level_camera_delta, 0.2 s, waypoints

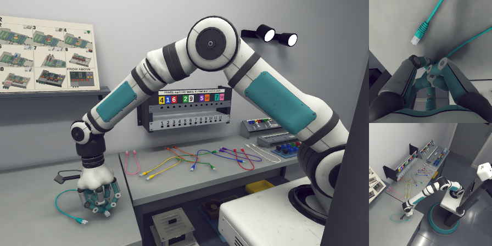R -250 425 505, 8 99 -7, 65 0 76, 6, tips 0 -2 141, -14 5 114, 5 12 140, -9 16 142, 21 7 89. Base. Camera 1308, 0 27 96, 100 -2 0

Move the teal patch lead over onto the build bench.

R500511501500500500494t500515487i495502493m496488492r504486492l499500504 B500500500
